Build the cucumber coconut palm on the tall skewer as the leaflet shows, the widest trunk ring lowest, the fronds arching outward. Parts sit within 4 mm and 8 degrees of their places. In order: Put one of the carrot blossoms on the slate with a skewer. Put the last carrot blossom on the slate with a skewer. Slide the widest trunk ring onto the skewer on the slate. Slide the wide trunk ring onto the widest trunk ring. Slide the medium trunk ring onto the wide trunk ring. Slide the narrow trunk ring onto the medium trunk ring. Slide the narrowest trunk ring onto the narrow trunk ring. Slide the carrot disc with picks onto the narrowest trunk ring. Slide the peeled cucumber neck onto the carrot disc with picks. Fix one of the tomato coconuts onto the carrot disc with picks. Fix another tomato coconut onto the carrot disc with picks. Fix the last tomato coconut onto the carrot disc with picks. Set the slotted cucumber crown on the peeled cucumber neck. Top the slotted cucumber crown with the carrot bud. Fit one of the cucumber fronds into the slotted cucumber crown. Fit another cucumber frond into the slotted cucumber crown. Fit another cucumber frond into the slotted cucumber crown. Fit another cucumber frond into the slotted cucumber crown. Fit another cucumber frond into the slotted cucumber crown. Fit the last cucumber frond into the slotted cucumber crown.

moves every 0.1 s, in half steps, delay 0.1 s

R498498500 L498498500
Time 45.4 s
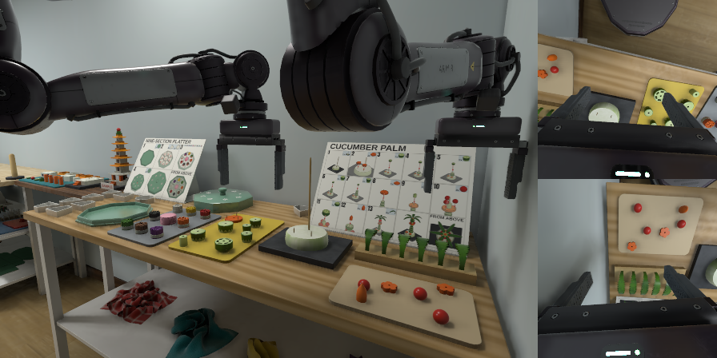C510 R585531370500600500408500539110e515490314 L489531389500600500408500539110e410491348

hold
Le496500509
hold
Le493500513
hold
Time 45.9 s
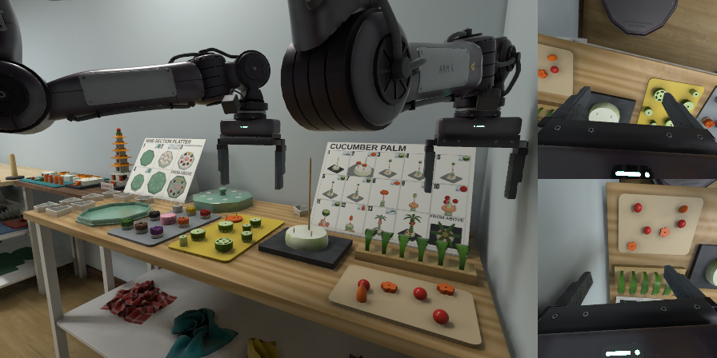C510 R585531370500600500408500539110e515490314 L490531389500600500408500538110e410491349

R496498497
L496500497
hold
hold
hold
B503504500
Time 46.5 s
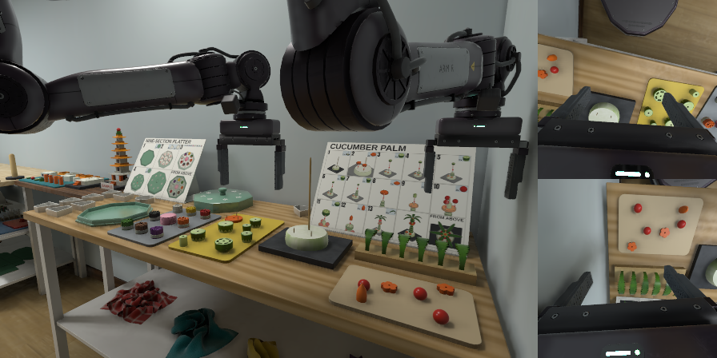C510 R585531370500600500408500539110e515490314 L489531389500600500408500539110e409491350

B509513500
B517525500
B525536500
B530544500
B533548500
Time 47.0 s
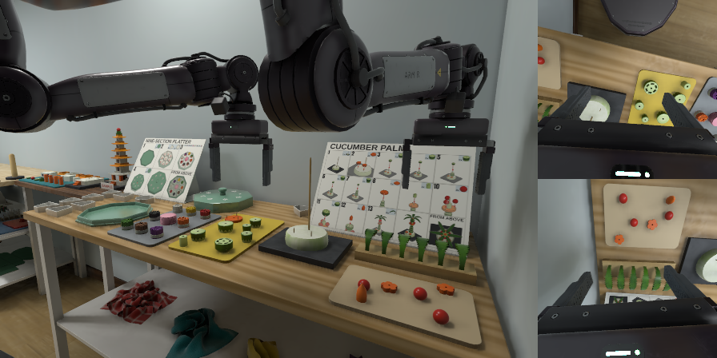C510 R578531382500600500408499539110e509490324 L482531401500600500408500539110e402492360

B534549500
B533546499
B529541499
B523533500
B515523500
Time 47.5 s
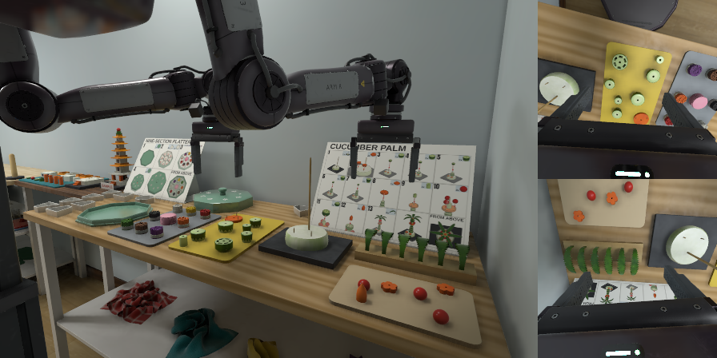C510 R561531408500600500408500539110e492490350 L465531427500600500408500539110e386491387

B507511500
hold
R504500493
hold
hold
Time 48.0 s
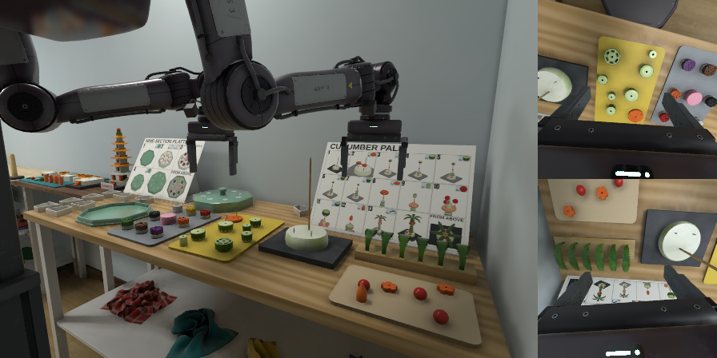C510 R558531411500600500408500539110e488490356 L462531430500600500408500539110e381492393

hold
hold
hold
hold
hold
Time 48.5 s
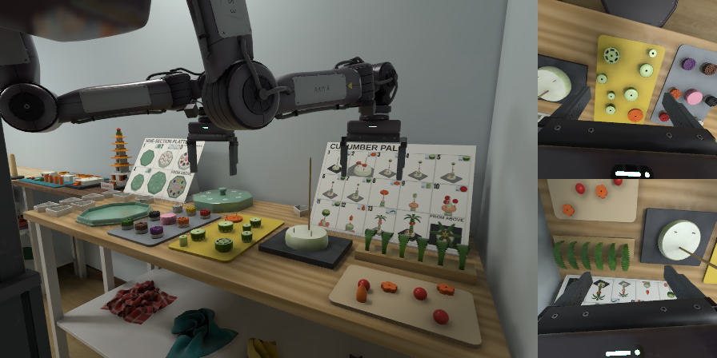C510 R558531412500600500408500539110e488490356 L462531431500600500408500539110e382491393

hold
R496504501e504506503 L496506499e504506501
R496518501e504520503 L496520501e504520501
R498534500e504534503 L496536499e504534501
R498546498e502540502 L498546500e502540502
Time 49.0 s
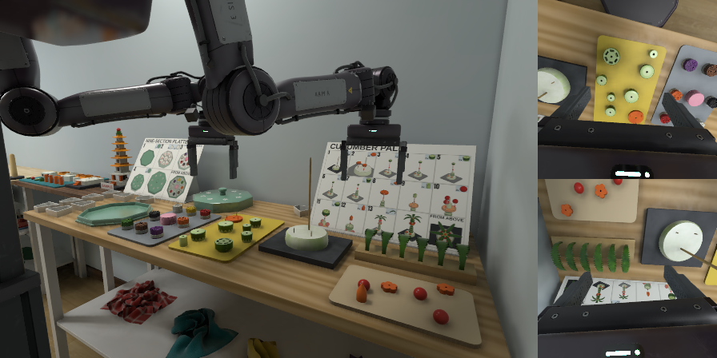C510 R558534412500600500408500539110e488492356 L462534431500600500408500539110e382493393

R498548498e502540500 L498548498e502540502
R496542497e502540500 L498542500e502540502
R496532499e504540503 L498534500e504540501
R496516499e505532505 L498518500e506532501
R498502500
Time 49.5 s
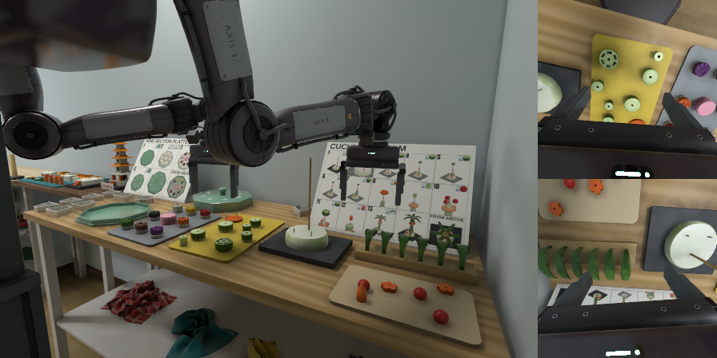C510 R558546412500600500408500539110e488504356 L462546431500600500408500539110e381505393

hold
hold
L496500497
R496500499500500500460 L496500497500500500460
R495502493498494500460 L498500502502506500460
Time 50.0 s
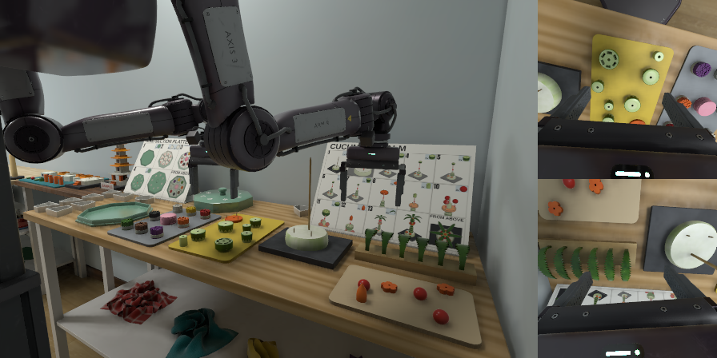C510 R558546412500600500408500539110e488505356 L462546431500600500408500539110e382507393

R495504487496484501460 L499502504506518501460
R493512472491468502500 L500502510512538500500
R491520453483450503500 L501504516520558500466
R488528438477432502460 L504504519524572501500
R487532430476422499464 L504504519526580503500
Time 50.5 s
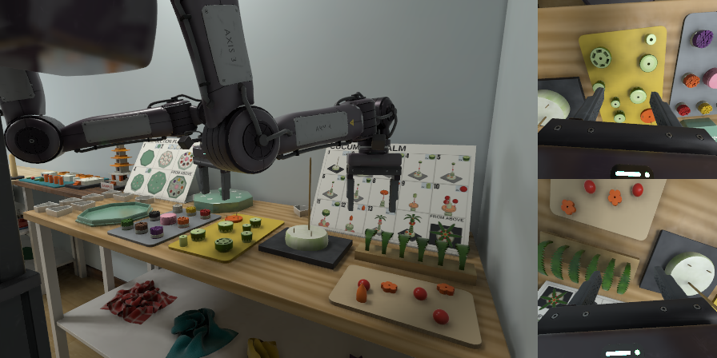C510 R557550404500600490400500509073e488506353 L463547434501599512427493567070e379507397

R490534427474416497500 L504502519525576505500
R492534427473416493500 L503502517523564507500
R496534430476416487500 L504502511517548506500
R497534432479416484500 L501502506512530502500
R496530438483422482500 L501500506511530504500
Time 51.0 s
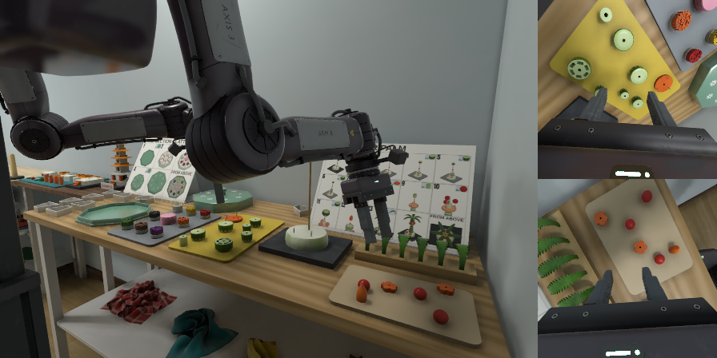C510 R555559385523594474424500434044e489505331 L465548438508595529477473594061e373505408

R497526446487430481500 L502500511519540508500
R496520460493444486500 L505502517526552511500
R495514475496464491500 L506504520529560516500
R496506489499482496500 L506502522531560518500
L504502519533556519500
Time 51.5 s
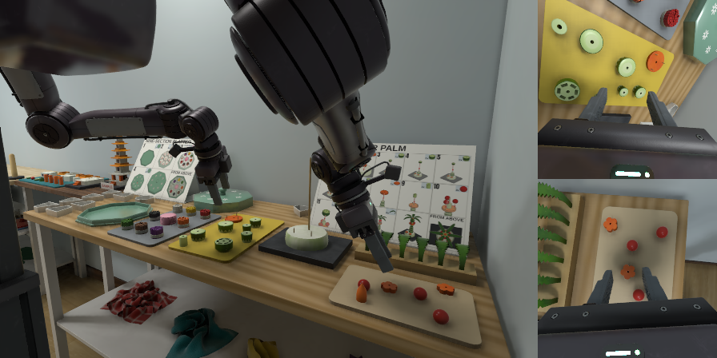C510 R555565374547587484468500405044e506486304 L467548442515588545523453585061e370499423

R498498500 L503502517531552520500
R498498498 L503502517528550522500
L505502515528548524500
L505502515525548527500
L504502513524548533500
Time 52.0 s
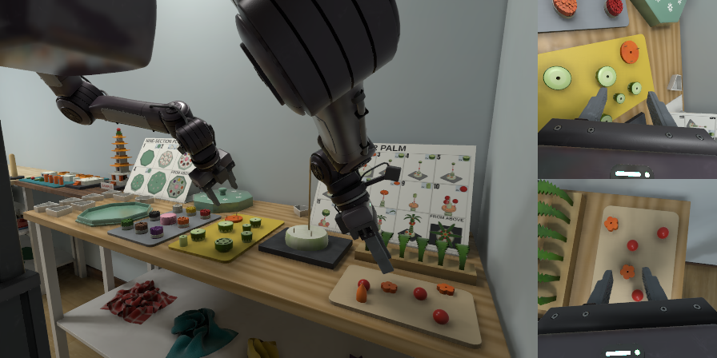C510 R555566374547587484469500405044e507485303 L468549447523577560568444547061e375485442

L504502513521550537500
L504504513520554541500
L502504513520556545500
L502504511521556547500
L502502511524554546500
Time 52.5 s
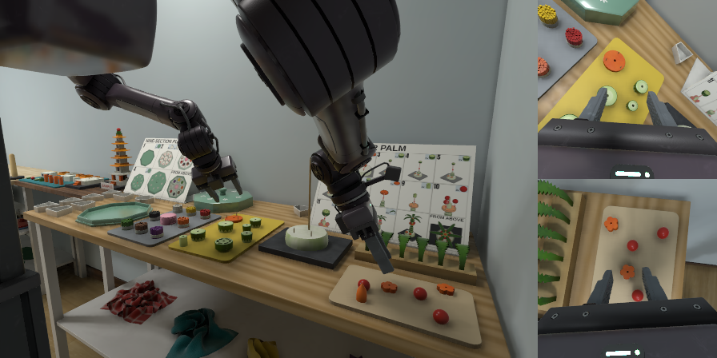C510 R555566374547587484468500405044e507485303 L470551452525574563596473494061e384475449

L502500509521546537500e545458511
L501500506516532524500
L499500504510516512500
hold
hold
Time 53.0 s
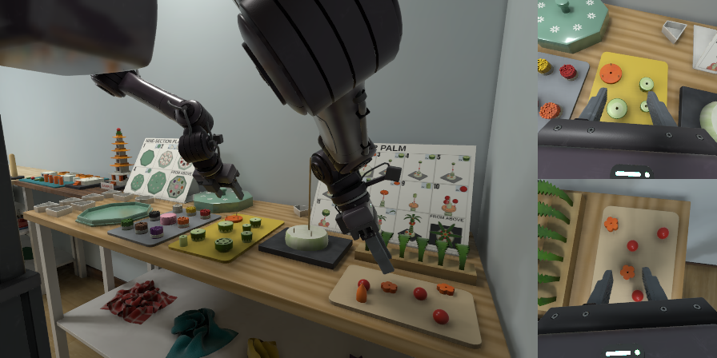C510 R555566374547587484468500405044e507485303 L471551454527571566592500462061e393466451

hold
hold
R496498499 L496496497
hold
R496496497 L496498497
hold
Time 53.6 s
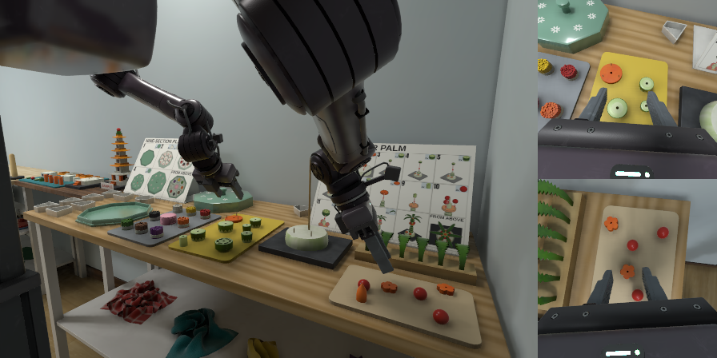C510 R555565374547587484468500405044e507485302 L470551453527571566593500462061e393467451

hold
R498500500
R502506498500504498500
R507512495500510498500
R511522494500514500500
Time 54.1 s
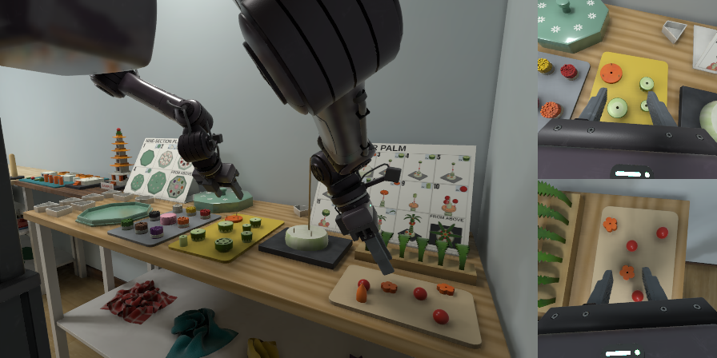C510 R555566374547587483466500406044e507485303 L470551453527571566593500462061e393467451

R513530495500516500500
R509532496500512498500
R503530496
R500524498500502500500
R498518500
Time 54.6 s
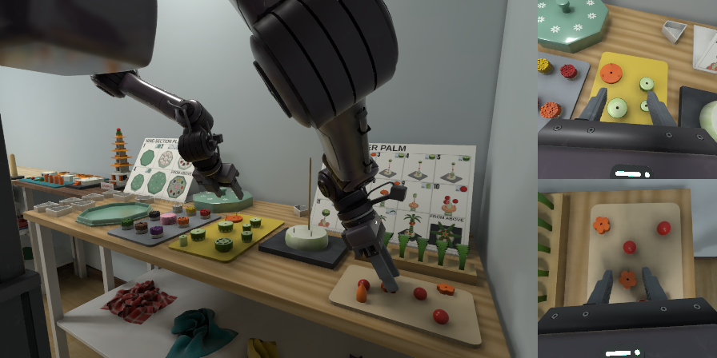C510 R558575373546586479457500410044e508487307 L470551453527571566593500462061e393467451

R496510499
R498500498
hold
R498498500500500500481
hold
hold
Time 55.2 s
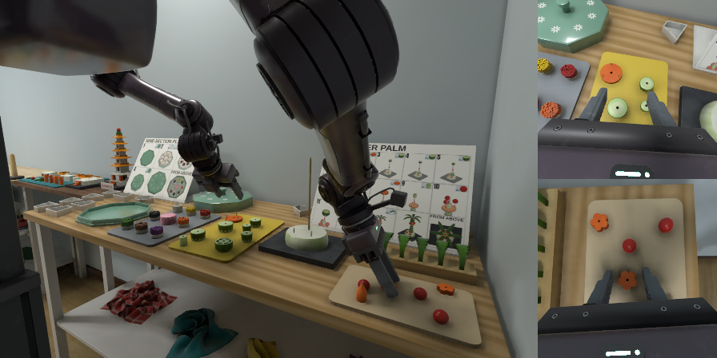C510 R558577373545586478457500410044e509487309 L470551453527571566593500462061e393467451

hold
hold
hold
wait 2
R498488500
R496476501500498500500
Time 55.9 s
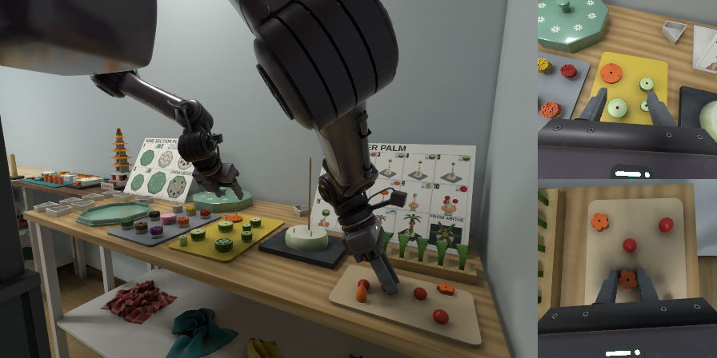C510 R558577373545587478457500410029e509488309 L470551453527571566593500462061e393467451

R488466510500492500500
R477460522500482500500
R463460540500468498500
R448464555500458500500
R440464565500452500500
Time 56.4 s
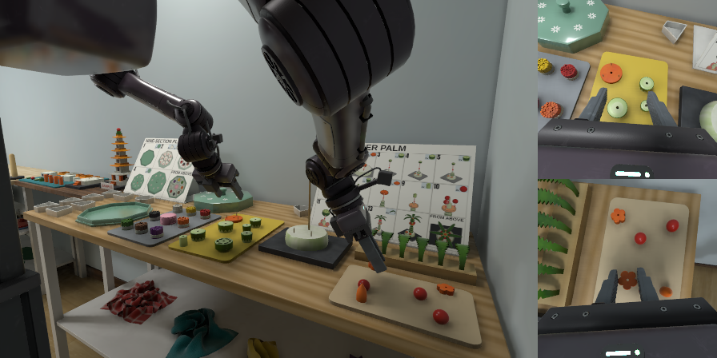C510 R552567380549586487474500403029e510485306 L470551453527571566593500462061e393467451

R435464571500448500500
R432466572500448500500
R431468572500450500500
R429478571500460502500
R429490571500468502500
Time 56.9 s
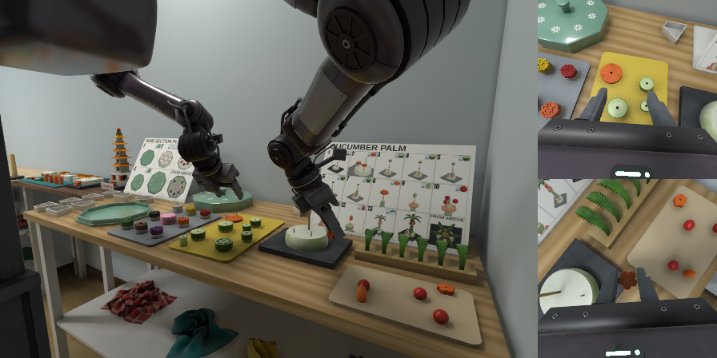C510 R534558399550586510521500402029e523478311 L470551453527571566593500462061e393467451

R434500564502478500500
R444508554502488500500
R460508537500494500500
R475504522
R488502510
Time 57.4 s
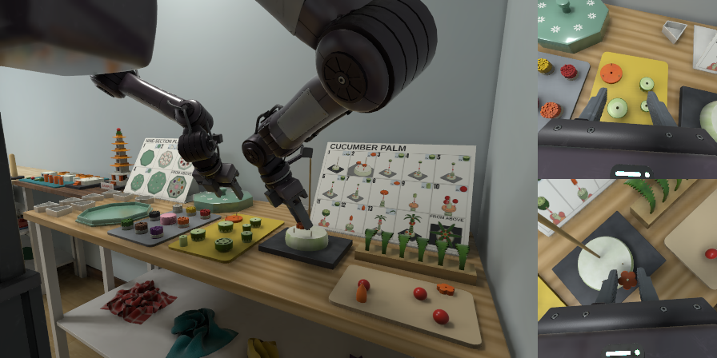C510 R520559414547586517535500406029e525483324 L470551453527571566593500462061e393467451

hold
hold
hold
R508500502
R517504506502502500500
R525506509502504500500
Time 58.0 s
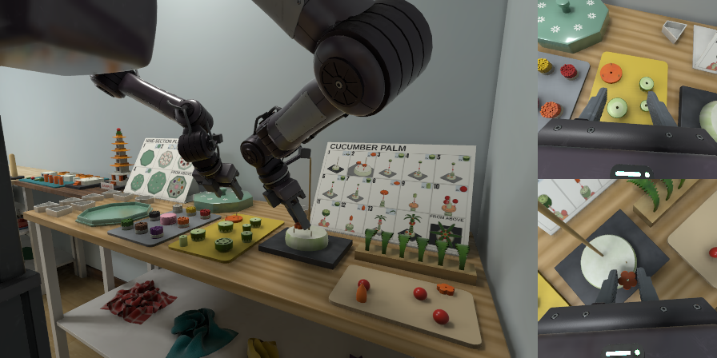C510 R520560415547586517535500406029e524484326 L470551453527571566593500462061e393467451

R528506512500506500500
R522508511e485516503
R513512505500502500500e493510505
R504514501
R500514500
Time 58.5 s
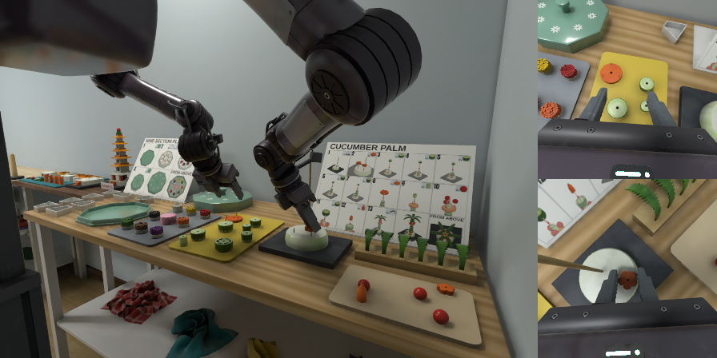C510 R527563417547587516532500405029e522486326 L470551453527571566593500462061e393467451

R498516498
R498514498
R498506500
hold
hold
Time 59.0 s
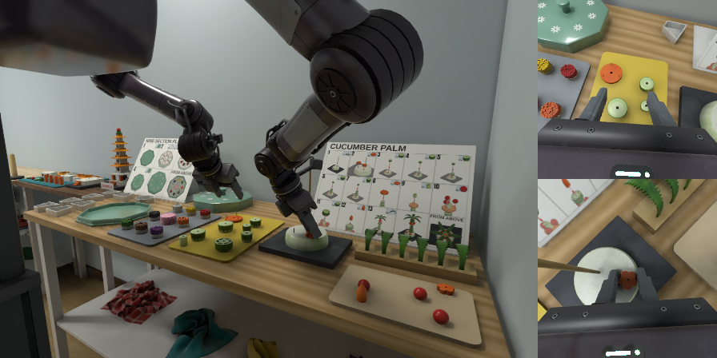C510 R527567418547587516531500405029e524486328 L470551453527571566593500462061e393467451

R498498498500500500510
hold
hold
hold
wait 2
R496498499
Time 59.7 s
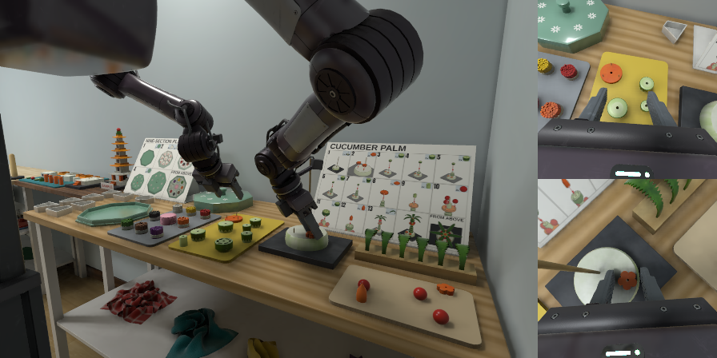C510 R527567417547587516531500405039e524486328 L470551453527571566593500462061e393467451

R490488498
R487476495
R484462491
R484456487500498498500
R505470476501494496500
